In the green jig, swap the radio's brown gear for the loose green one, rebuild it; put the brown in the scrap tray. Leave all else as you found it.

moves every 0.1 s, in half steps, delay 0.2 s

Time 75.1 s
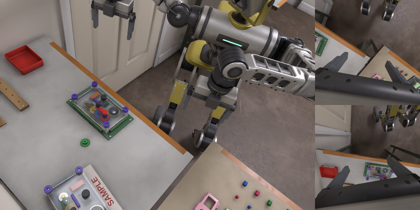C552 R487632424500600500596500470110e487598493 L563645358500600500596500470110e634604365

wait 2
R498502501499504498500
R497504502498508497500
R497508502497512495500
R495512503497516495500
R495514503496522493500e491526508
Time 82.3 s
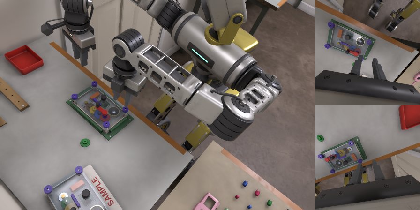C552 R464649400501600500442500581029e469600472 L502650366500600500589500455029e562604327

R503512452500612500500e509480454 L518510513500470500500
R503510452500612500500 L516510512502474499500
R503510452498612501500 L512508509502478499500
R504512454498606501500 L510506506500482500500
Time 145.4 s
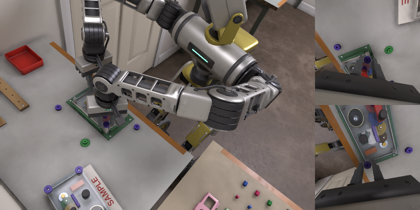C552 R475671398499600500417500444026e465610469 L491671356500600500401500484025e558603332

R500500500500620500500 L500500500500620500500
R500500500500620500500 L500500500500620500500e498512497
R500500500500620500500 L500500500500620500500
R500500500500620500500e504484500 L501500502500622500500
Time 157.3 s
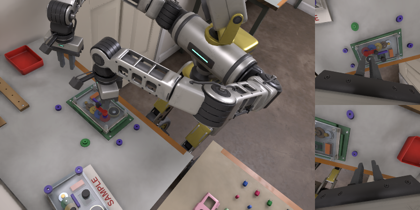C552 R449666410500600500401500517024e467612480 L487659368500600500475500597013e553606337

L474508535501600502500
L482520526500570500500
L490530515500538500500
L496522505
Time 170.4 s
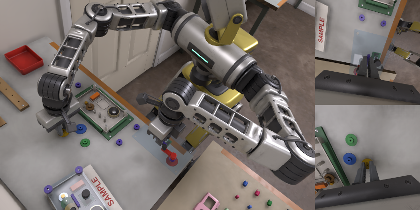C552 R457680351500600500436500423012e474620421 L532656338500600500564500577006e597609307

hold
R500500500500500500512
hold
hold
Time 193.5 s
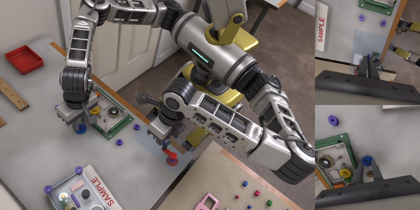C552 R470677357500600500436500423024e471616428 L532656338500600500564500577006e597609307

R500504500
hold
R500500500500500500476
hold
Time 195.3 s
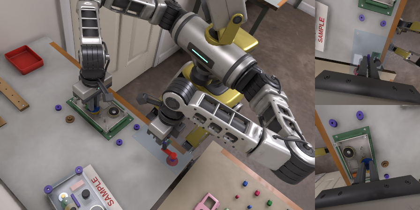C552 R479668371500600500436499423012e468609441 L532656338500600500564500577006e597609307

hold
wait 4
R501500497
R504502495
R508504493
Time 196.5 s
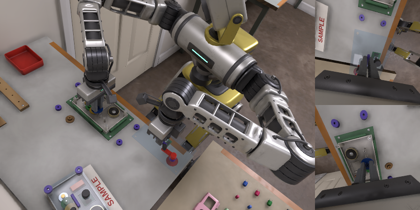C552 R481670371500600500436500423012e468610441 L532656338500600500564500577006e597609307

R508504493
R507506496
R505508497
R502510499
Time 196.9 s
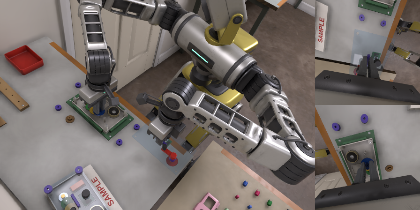C552 R483671369500600500436500423012e468610440 L532656338500600500564500577006e597609307

R500512500
R500512500
R500510500
R500508500
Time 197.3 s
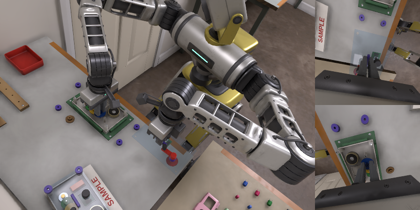C552 R484673369500600500436500423012e468611439 L532656338500600500564500577006e597609307

hold
hold
hold
R500500500500500500512
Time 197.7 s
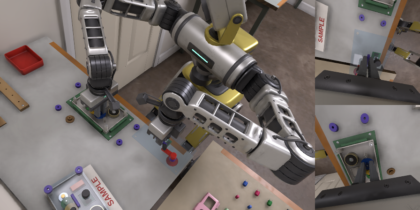C552 R484674369500600500436500423012e468612439 L532656338500600500564500577006e597609307

hold
hold
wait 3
R500486500 L487500510
R496472500 L472500520
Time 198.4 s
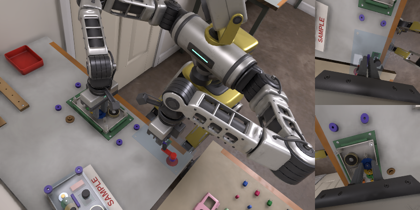C552 R484674369500600500436500423024e468612439 L532656338500600500564500577006e597609307

R477462504 L453498535
R456464507500500500505e500484516 L440500548
R430478510e497490520 L425500558
R411492513500498500500e493504520 L418500562
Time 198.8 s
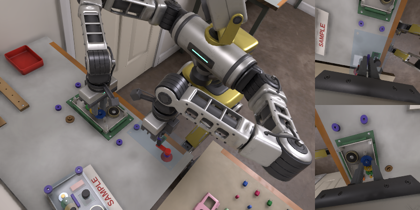C552 R482669369500600500436500423024e468610440 L527656342500600500564500577006e590608309

R403500515 L416500563
R400502514 L416500563
R402500513 L417500565
R405504514 L417500565
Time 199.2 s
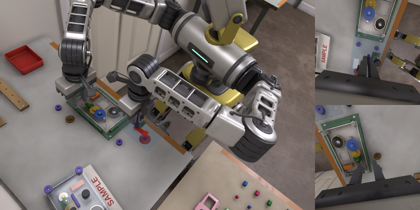C552 R464666372500600500437500423029e467610444 L510656355501600500564500577006e571607319

R422518512 L416498563
R443532509 L418502562
R468536504 L429516553
R487530501 L446532542
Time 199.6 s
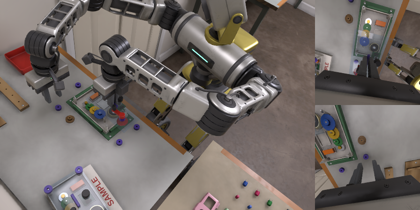C552 R444668375501600500437500423029e466613444 L491656369501600500564500577006e554607334

R499516498 L469544522
L488546507
L499536498
R500500500 L502524499
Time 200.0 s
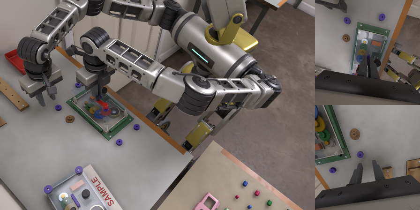C552 R440674375500600500437500423029e465617443 L480663378501600500564500577006e544612348

L500510500
hold
hold
hold
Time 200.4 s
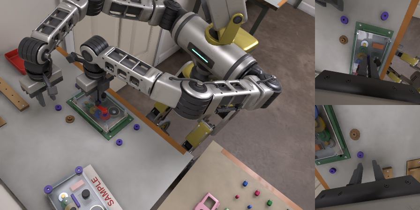C552 R440674375500600500437500423029e465617443 L479668378500600500564500577006e544615347

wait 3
L502502499
L502506499
L500508500
L500506500
hold
hold
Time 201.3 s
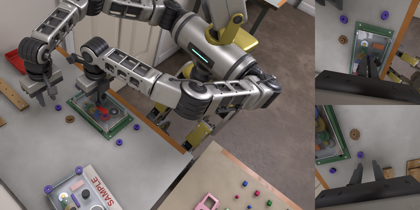C552 R440674375500600500437500423029e465617443 L480669378500600500564500577006e544615346

hold
hold
L500500500
hold
L500502500
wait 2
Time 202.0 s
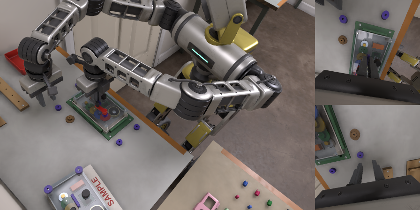C552 R440674375500600500437500423029e465617443 L480670378500600500564500577006e544615346

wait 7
L500504500
L502506499
L502508499
hold
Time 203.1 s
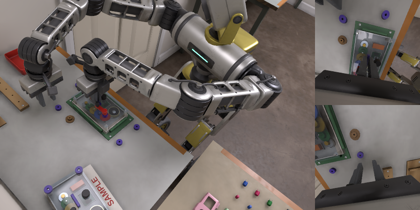C552 R440674375500600500437500423029e465617443 L480671378500600500564500577006e544615346

hold
hold
hold
L499500498500500500510
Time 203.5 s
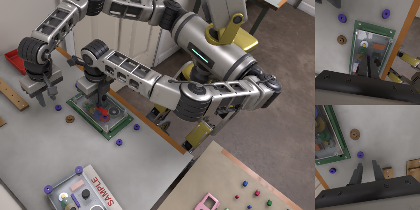C552 R440674375500600500437500423029e465617443 L480671378500600500564500577006e544616346

L499500498500500500507
hold
hold
hold
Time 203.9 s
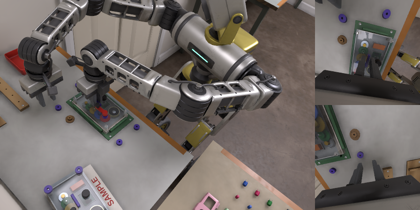C552 R440674375500600500437500423029e465617443 L480671378500600500564500577013e544616346

hold
L501480502
R503500501 L504458500500496500500
R516500500 L518442492500478500500
R529500498 L537442484500454500516e531454469
R535498497 L559462474500426500500
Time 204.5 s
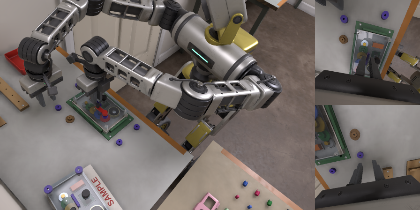C552 R440674375500600500437500423029e465617443 L480667378500600500563500577013e545614346

R531498499 L578486468500404500500
R520500498 L586500466500392500500
L586500466500390500500
L586502466502390499500
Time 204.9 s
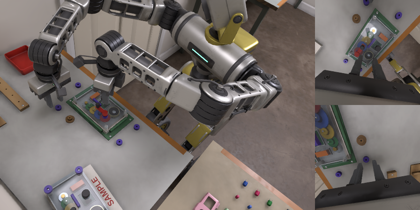C552 R447674375500600500437500423029e465616445 L492659373500600500518500598029e554605336

L584510467502396499500e571472456
L565542473501418497500
L543568483499444498500
L520570491499472498500
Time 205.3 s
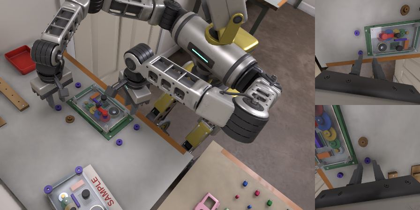C552 R448674375500600500437500423029e465616445 L510660365499600500442499581029e569599323

L505552497
L500528500500498500500
hold
hold
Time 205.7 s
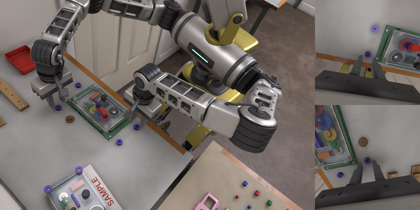C552 R448674375500600500437500423029e465616445 L516673363500600500423500563029e572602320

hold
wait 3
R500512500 L500512500
R500524500 L500524500
R500528500 L500528500
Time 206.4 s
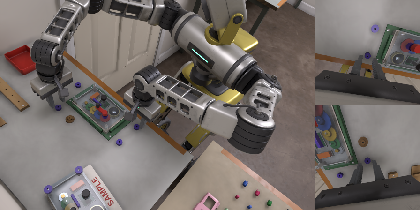C552 R448674375500600500437500423029e465616445 L516674363500600500422500563029e572603320

R500524500 L498524501
R500520500 L498520501
R500516500 L500516500
R500510500 L500510500
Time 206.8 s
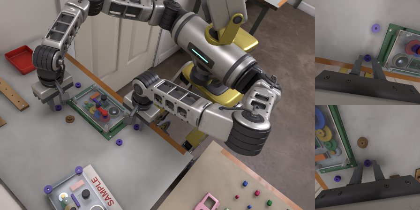C552 R448679375500600500437500423029e465618445 L516679363500600500422500563029e570605320

L500504500
hold
R500500500500500500471 L500500500500500500471
hold
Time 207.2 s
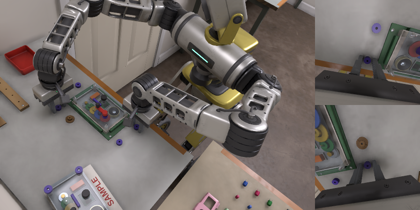C552 R448681375500600500437500423029e465619445 L516681363500600500422500563029e570606319

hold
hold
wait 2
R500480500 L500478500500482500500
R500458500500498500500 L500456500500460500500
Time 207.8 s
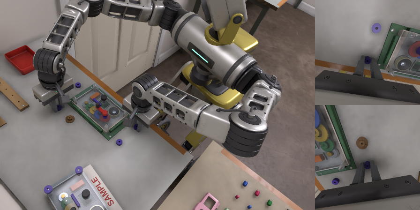C552 R448681375500600500437500423017e465619445 L516681363500600500422500563017e570606319

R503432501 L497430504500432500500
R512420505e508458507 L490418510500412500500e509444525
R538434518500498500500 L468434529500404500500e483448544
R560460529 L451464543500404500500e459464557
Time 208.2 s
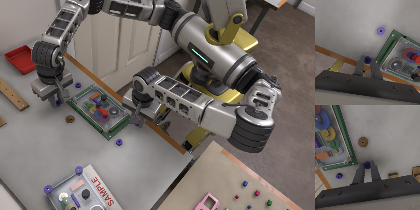C552 R448673375500600500437500422017e465616445 L516673363500600500408500538018e572601321

R557484528500498500500 L451488543500424500500
R543494520 L462496535500448500500
R524500510 L480500518500474500500
R506500503502500499500
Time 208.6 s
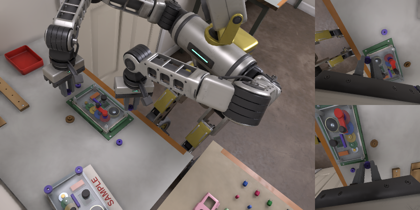C552 R458663380499600499438499421017e466609452 L507663371500600500404500474017e565593331

L499500498501500502500
hold
hold
hold
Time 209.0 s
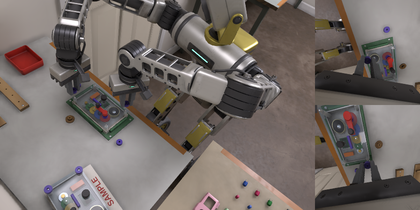C552 R461663381500600500438500421017e466609453 L505663373500600500407500462017e563593334

hold
R500518500500498500500 L499518498500496500500
R500534500500496500500 L501532497500492500500
R500532500 L500532500500494500500
R502520499 L500522500500496500500
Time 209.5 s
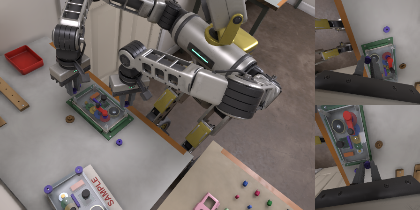C552 R461664381500600500439500421017e465610453 L505664373500600500408500462017e563593334

R500514500 L500516500
R500514500500508500500 L500512500500508500500
R500508500500548500500 L500506500500550500500
R500504500500594500500 L500506500500594500500
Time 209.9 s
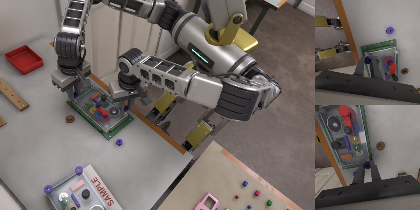C552 R461670381500600500440500420017e465612453 L505670373500600500409500458017e562595333

R499502498500616500500e503486498 L498502501500616500500
R499502498500620500500 L498502501500620500500
R499502498500620500500 L498502501500622500500
R500502500500620500500 L497502499500620500500
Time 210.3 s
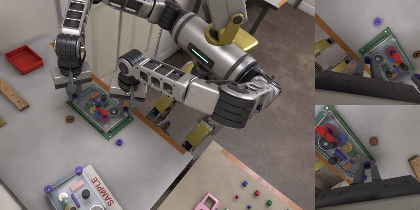C552 R461671381500600500406500466017e465611452 L505671373500600500401500515017e561599331

R500502500500620500500e504486500 L497502499500620500500
R500502500500620500500 L498502501500620500500
R500502500500620500500 L498502501500620500500
R500502500500620500500e505484497 L500502500500620500500
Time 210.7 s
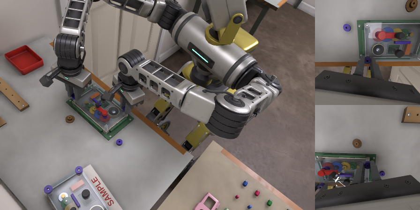C552 R461671381500600500414500552017e466608452 L505671373500600500450500586017e560605328

R500502500500620500500 L500502500500622500500
R500502500500620500500 L500502500500622500500
R500502500500620500500 L500502500500620500500
R500502500500622500500e509480495 L500502500500620500500e497512499
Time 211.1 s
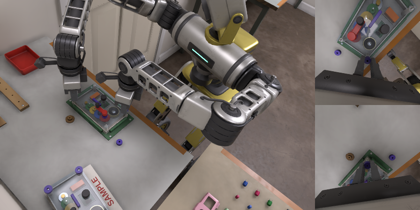C552 R461671381500600500486500599017e467605452 L505671373500600500536500593017e560610327

R500502500500622500500 L500502500500620500500
R500502500500612500500 L500502500500612500500
R500502500500570500500 L500502500500572500500
R500502500500526500500
